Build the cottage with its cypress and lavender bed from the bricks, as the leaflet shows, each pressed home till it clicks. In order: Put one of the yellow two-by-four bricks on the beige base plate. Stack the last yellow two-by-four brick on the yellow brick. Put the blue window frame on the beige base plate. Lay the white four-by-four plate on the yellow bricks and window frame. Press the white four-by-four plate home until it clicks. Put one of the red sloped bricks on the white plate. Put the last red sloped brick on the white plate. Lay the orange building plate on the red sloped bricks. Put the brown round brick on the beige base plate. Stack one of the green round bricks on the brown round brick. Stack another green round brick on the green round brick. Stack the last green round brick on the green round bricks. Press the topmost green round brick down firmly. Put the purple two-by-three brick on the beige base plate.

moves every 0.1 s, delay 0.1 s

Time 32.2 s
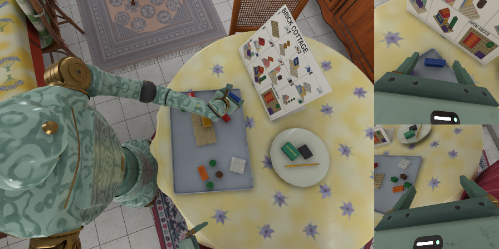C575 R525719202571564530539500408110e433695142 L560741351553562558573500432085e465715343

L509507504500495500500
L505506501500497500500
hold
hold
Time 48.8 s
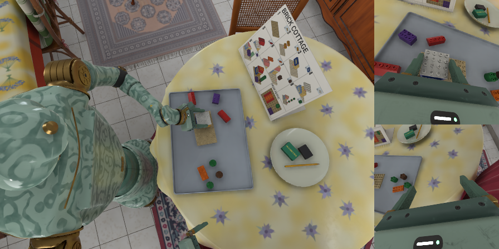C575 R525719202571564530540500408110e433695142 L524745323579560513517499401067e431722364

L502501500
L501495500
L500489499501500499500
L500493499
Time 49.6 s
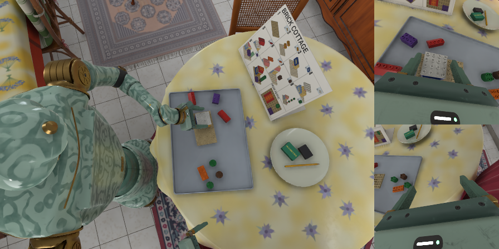C575 R525719202571564530540500408110e433695142 L524741323580559514517500401073e431722364

hold
hold
hold
L502504499
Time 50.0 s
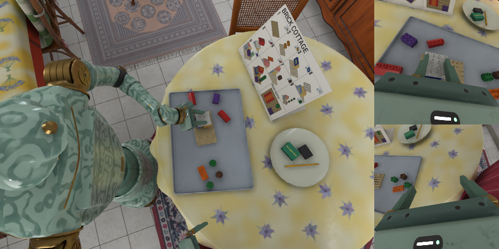C575 R525719202571564530540500408110e433695142 L524741323580559514517500401038e431722364

L502509499500500501500
L502513500
L502514500502500502500
L501515500505500504500
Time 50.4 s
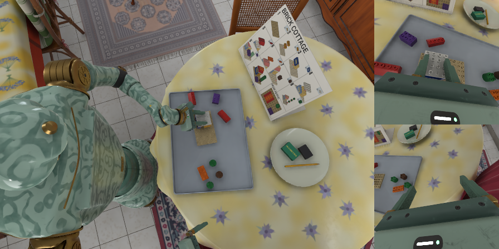C575 R525719202571564530540500408110e433695142 L524743322580559514517500401038e431722364

L502516500
L502516501
L501516501495500502500
L501516501491500502500
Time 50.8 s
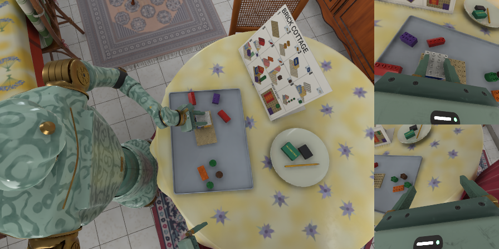C575 R525719202571564530540500408110e433695143 L524743322580559515517502402037e432723363

L502515501493500503500
L502515501497500503500
L501509501501500503500
L500502500503500502500
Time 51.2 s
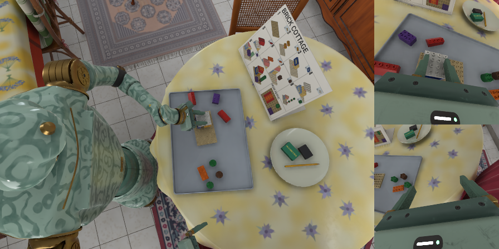C575 R525719202571564530540500408110e433695142 L524743322580558512517497402037e431722365

L500500500502500502500
hold
hold
hold
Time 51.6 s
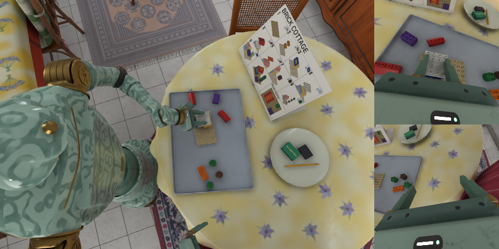C575 R525719202571564530540500408110e433695142 L523743322579559514518500402038e431723364

L503494501500499501500
L505486502500497502500
L513490504499492506500
L522499507498487509540
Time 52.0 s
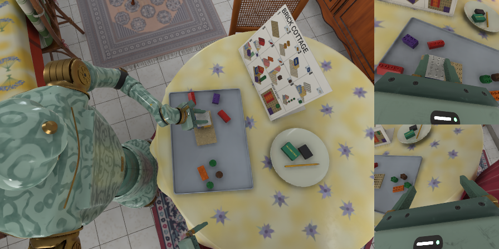C575 R525719202571564530540500408110e433695142 L525738323577561517521500402038e433723362

L528505508497486510540
L530509509496486510531
L530512509496485510500
L531514508495485510500
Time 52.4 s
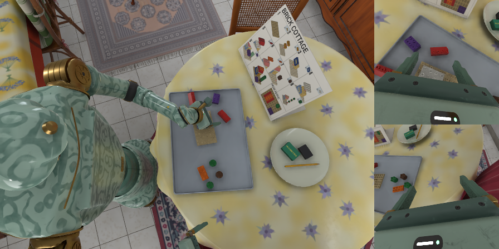C575 R525719202571564530539500408110e433695142 L538741327560574529544500410086e449724345

L530515508494486510500
L528516507494486509500
L521515505496488507500
L514513502497492504500
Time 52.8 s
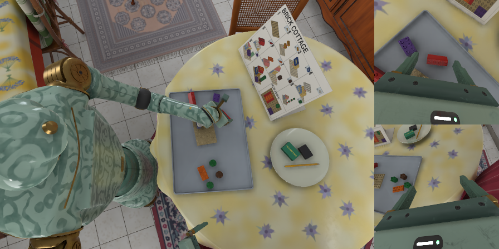C575 R525719202571564530539500408110e433695142 L548746330544583533560500420086e460720337

L508509500497495502500
L505506500
L503504500500499501500
hold
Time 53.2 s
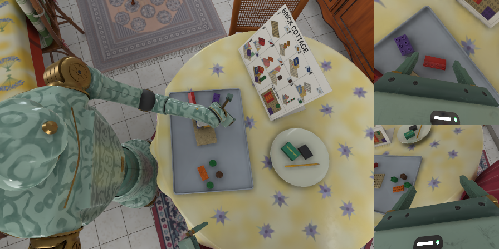C575 R525719202571564530540500408110e433695142 L550748330539586534565500424086e465717334

L503503499
hold
hold
L503511499499501500500
L503519498499502500500
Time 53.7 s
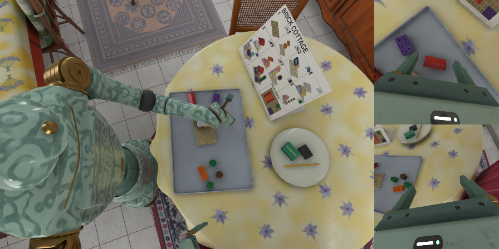C575 R525719202571564530540500408110e433695142 L550748330539586534565500424086e465717334

L503520498
L503517499
L503511499
L503507499500501500460
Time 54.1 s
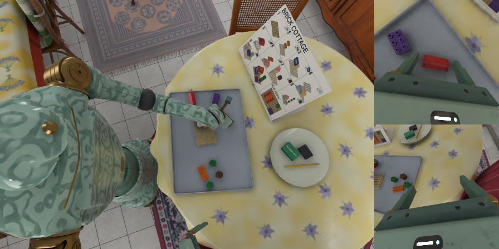C575 R525719202571564530540500408110e433695142 L550755330539586533564500423086e464717335

L503504498500501500460
L501503498500500500460
L501502498500500500460
L502502499500500500490
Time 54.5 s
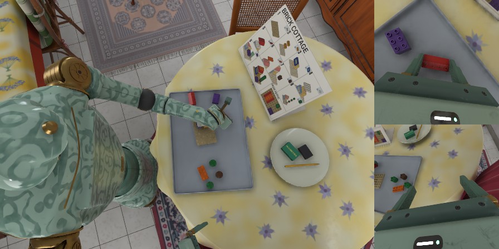C575 R525719202571564530540500408110e433695142 L550755330540586533564500423063e463717335

L503503500500500500490
L503503500500500500490
hold
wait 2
L503503499e491506505
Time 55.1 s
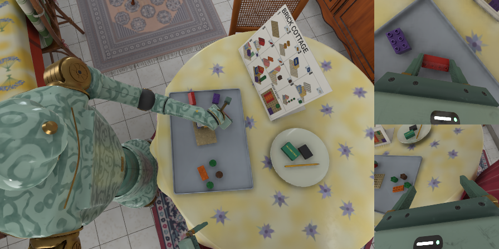C575 R525719202571564530540500408110e433695142 L550755330540585533564500423063e463717335

Le495501517
L503503498e499496526
Le501493529
Le502491530
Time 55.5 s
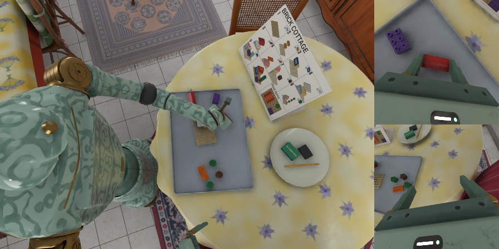C575 R525719202571564530540500408110e433694142 L550755330540585534564500423063e466715341

Le504488530
Le505485529
Le506483527
L502504499e507480526
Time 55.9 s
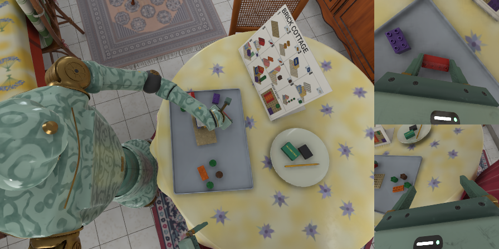C575 R525719202571564530540500408110e433695142 L550755329541585533564500423063e472706353

L502504499499500501500e508478524
Le508476523
Le509474521
Le510472518
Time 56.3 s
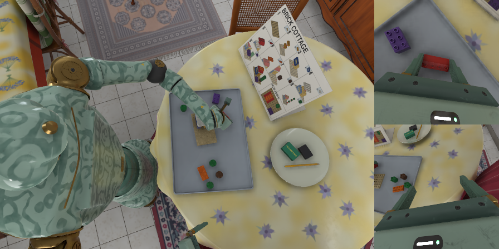C575 R525719202571564530540500408110e433695142 L550755329541585533564499423063e477698357

L502503500e510470516
Le511469513
Le511468511
Le511467508
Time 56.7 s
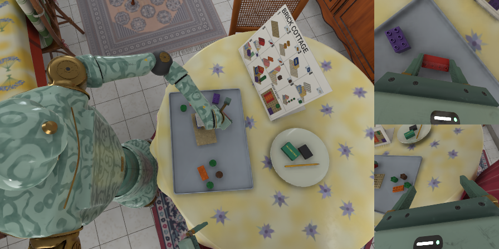C575 R525719202571564530540500408110e433695142 L550755330541585533564499423063e485683359

L502497500500500501500e508469509
L502485501e503474514
L503481501501504499500
L505485500503511496500
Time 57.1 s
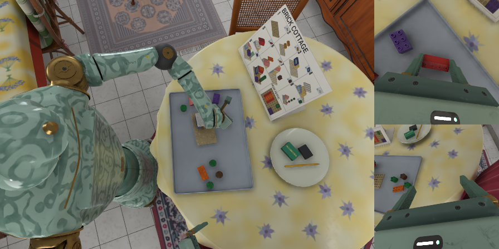C575 R525719202571564530540500408110e433695142 L550751330541585533563499423063e487676360

L505490499504516495500
L505492498504517494500
L506493499503517494500
L505493498502517495500
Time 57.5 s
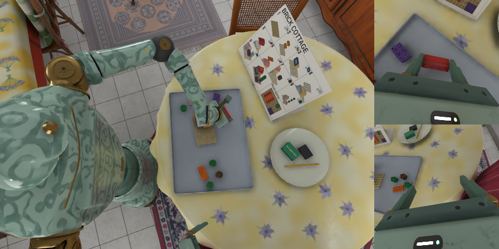C575 R525719202571564530540500408110e433695142 L551745329555580526544500410063e485673366

L504494498502518495500
L504494498501518495500
L504494498500518496500
L504495497500518497500
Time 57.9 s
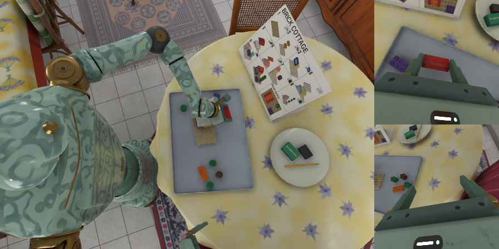C575 R525719202571564530540500408110e433695142 L551741328565575512518499402063e482671373

L503496497500518497500
L503497497500518497500e485487521
L503497497500518498500
L502497497500518499500
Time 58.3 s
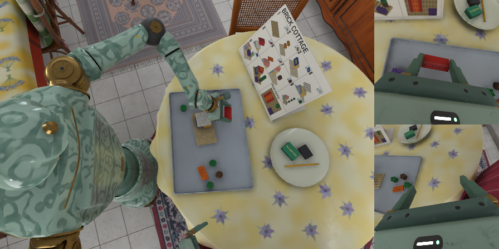C575 R525719202571564530540500408110e433695142 L552738326569571491487500401063e477666380

L501498497499519499500
L501499498499519499500
L501500498500518500500
L500501497500518501500
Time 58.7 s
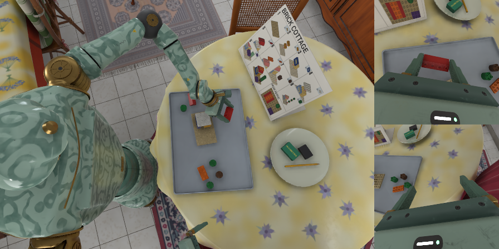C575 R525719202571564530540500408110e433695142 L551737325566570474463500407063e476663382

L499502496500519502500
L498502497501519502500
L499502498501516502500
L500503499501511502500
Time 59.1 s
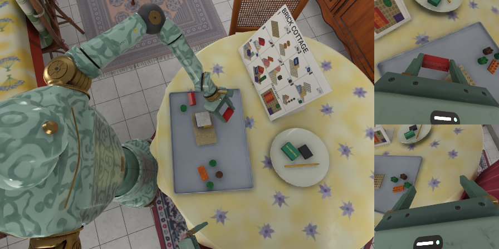C575 R525719202571564530540500408110e433695142 L550736324555572456437500422063e481649377

L500503500501507502500
L500503500500506502500
L500502499500507501500e489494513
L499503500501508501500e487500518
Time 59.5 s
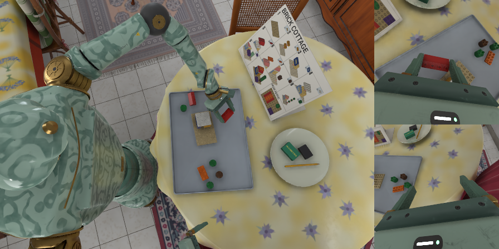C575 R525719202571564530540500408110e433695142 L549735322549572451430500429063e484645372

L497503500502512502500
L493504499503516503500e492490509
L491503497504518502500e493490508
L487503496504518502500e493487507
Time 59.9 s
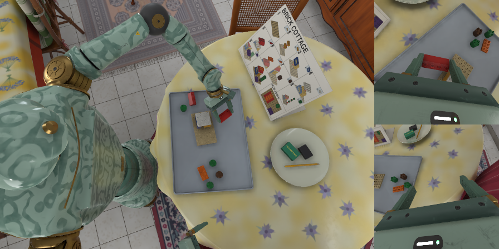C575 R525719202571564530540500408110e433695142 L546736322537576446418500443063e483647374

L483502496505518503500e493485507
L478502495506518503500e492483508
L471501493506518502500e489478510
L466502492506517502500e488478511
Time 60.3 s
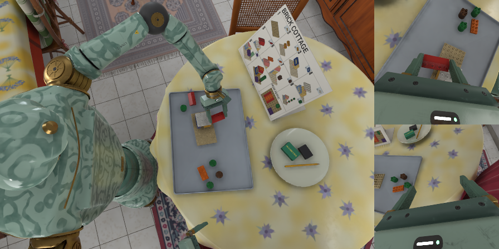C575 R525719202571564530540500408110e433695142 L536736320520581445406500467063e483646374

L470506493506513502500e489482510
L478510495504508502500e492489508
L490510498502504501500e494492506
L499508500e494493506
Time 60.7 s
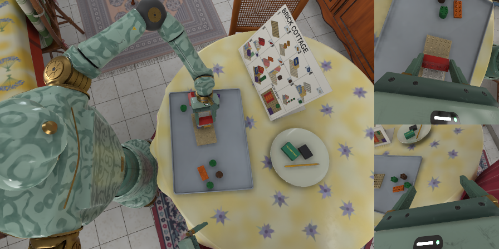C575 R525720202571564530540500408110e433695142 L524738317509585449401500483063e481643376

L503505501e494492506
hold
hold
hold
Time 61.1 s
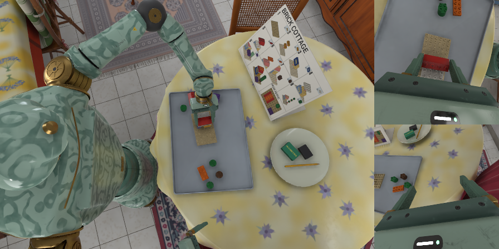C575 R525719202571564530540500408110e433695142 L523739317509585449401500484062e481645376

hold
hold
hold
L503502501
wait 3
L503505502501500500500
L503507502502500500500
hold
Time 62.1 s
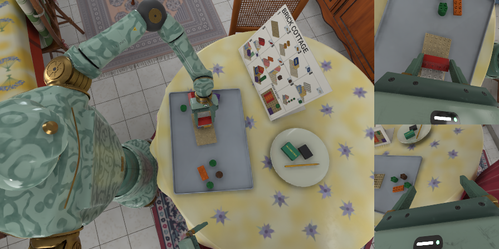C575 R525719202571564530540500408110e433695142 L523740317509586449401500483062e481645376

hold
hold
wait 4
L503503501501501501500e494491506
L504504500e494493506
